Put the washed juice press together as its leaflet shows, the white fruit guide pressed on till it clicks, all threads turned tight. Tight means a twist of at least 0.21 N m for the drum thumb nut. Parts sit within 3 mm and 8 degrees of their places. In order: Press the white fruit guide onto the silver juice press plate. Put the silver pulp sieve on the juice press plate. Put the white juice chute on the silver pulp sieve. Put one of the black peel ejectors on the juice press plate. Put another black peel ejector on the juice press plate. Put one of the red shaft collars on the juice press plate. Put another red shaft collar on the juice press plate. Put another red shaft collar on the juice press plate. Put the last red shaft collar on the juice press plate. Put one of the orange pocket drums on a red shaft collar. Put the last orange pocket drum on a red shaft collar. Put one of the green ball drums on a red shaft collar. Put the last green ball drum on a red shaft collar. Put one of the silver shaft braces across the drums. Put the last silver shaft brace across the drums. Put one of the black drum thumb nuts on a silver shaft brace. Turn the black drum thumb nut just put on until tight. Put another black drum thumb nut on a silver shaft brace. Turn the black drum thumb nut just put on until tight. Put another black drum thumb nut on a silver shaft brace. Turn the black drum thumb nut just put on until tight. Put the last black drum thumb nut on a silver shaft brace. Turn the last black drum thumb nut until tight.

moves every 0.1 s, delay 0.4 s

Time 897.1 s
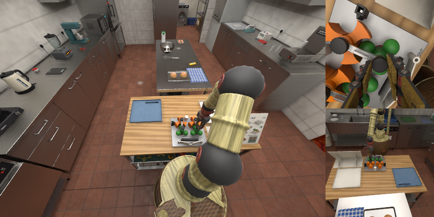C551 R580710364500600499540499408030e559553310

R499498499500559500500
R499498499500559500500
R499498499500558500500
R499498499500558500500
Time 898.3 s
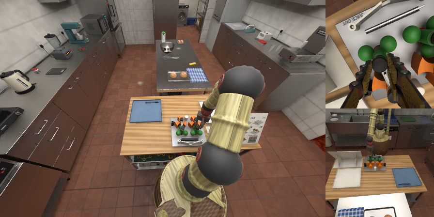C551 R580710364500600499410500543030e559553310

R499498499500559500500
R499498499500559499500
R499498499500558499500
R500498499500558500500
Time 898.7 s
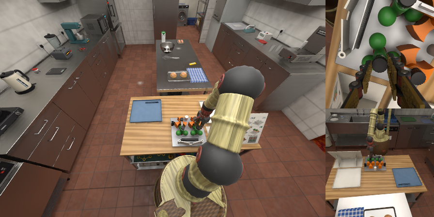C551 R580710364499600499469501595030e559553310

R500498499501558500500
R500498499501558500500
R500498499500558500500
R499499499500559500500
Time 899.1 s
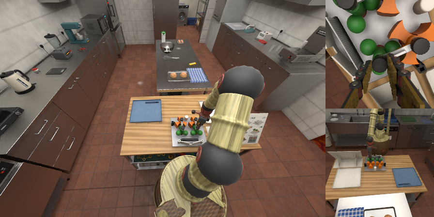C551 R580710364500600499547501588030e559553310

R499499499500555500500
R500499499500536500500
hold
hold
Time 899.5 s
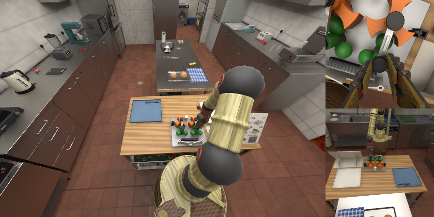C551 R580710364499600499596501527030e559554310

hold
R500498499500500499510
R500498499500500499507
hold
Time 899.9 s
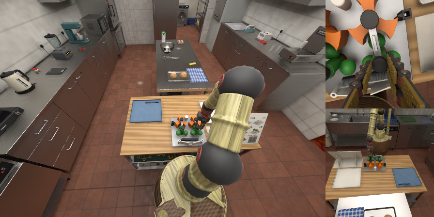C551 R580710364499600499599501485030e559554310

R499498498500500500500
hold
R499499498
R500499499500488500500
R500498499500467500500
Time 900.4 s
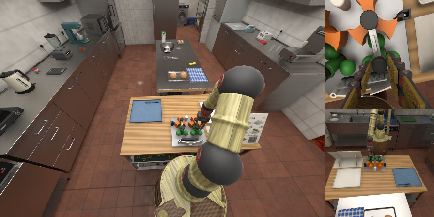C551 R580710364500600499599500485037e559554310

R500498499500449500500
R499498498500443500500
R499498498500442500500
R499498498500442501500
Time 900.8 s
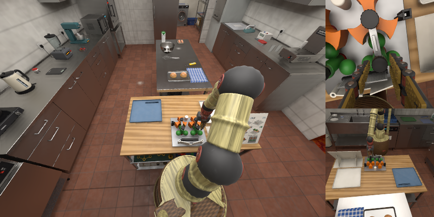C551 R580710364500600499599500490040e559554310

R500498499500442501500
R500498499500442500500
R500498499500442500500
R499498498500441500500
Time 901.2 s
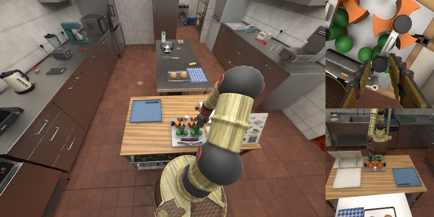C551 R580710364500600499580501560037e559553310

R499498499500441500500
R500498499500442500500
R500498499500442500500
R500498498500442500500
